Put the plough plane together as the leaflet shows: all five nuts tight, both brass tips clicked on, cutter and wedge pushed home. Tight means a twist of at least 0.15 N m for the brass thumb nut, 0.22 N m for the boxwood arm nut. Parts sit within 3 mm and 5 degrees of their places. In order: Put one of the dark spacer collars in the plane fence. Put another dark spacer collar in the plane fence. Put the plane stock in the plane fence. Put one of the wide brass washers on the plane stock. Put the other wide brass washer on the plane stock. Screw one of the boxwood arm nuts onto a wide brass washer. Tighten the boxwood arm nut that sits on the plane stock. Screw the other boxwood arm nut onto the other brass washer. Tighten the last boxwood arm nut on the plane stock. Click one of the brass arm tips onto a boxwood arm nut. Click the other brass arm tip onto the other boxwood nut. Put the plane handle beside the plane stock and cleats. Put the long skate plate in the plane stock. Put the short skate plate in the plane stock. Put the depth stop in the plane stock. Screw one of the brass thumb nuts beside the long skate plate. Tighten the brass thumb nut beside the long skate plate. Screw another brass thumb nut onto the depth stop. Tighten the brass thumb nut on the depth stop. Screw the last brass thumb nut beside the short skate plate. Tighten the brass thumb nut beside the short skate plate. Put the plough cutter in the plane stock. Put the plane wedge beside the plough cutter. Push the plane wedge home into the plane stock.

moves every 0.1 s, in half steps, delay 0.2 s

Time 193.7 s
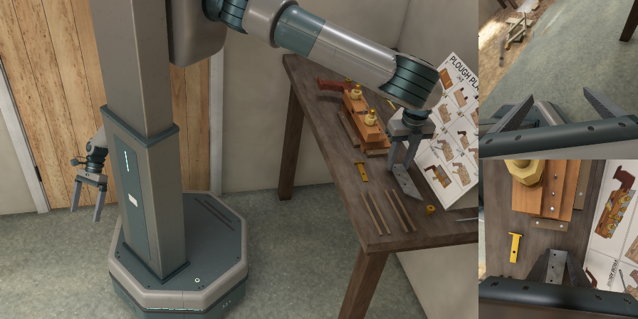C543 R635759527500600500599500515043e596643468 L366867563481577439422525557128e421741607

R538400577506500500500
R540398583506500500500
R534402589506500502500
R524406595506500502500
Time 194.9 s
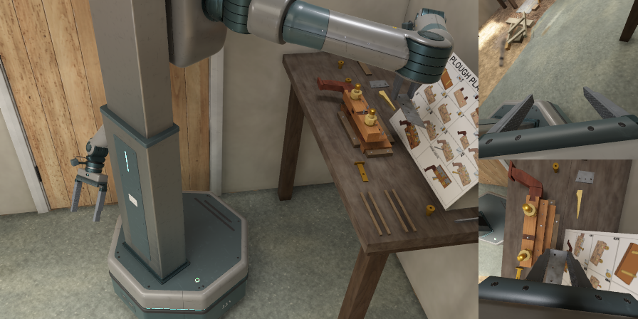C543 R638724572499599510599499515043e608639488 L366867563481577439422526557128e421741607

R427504618e528506585
R431514610508498502500e524510583 Le504502500
R448542581
R469568549
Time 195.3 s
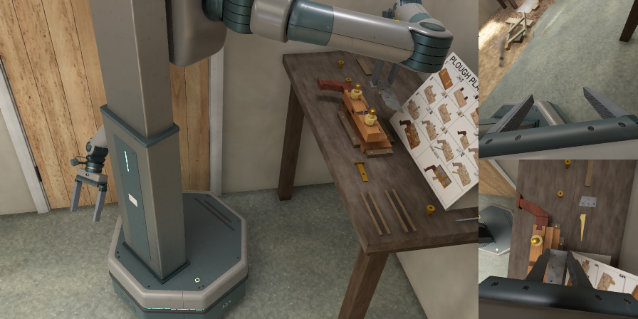C543 R627724592498599514599500515043e613640501 L366867563481577439422526557128e421742607

R485572520
R494556506
R496530500
hold
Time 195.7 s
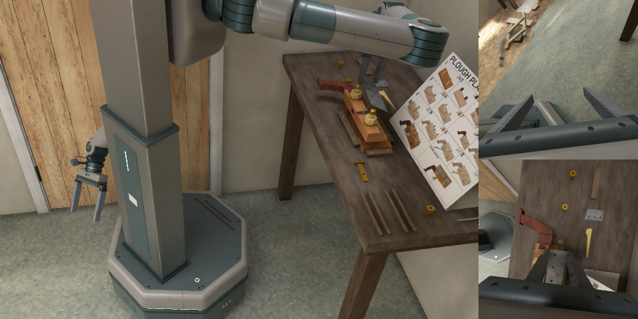C543 R620734603497599516599500516043e616645510 L366867563481577439422526557128e421742607

hold
hold
hold
hold
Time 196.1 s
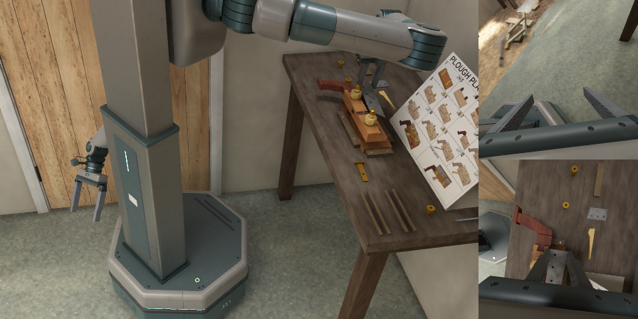C543 R620738603497599516599500516043e616647511 L366867563481577439422526557128e421742607

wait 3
R494500500
R490504498
R488508498500500498500
R490508498
R492508498
R496508498
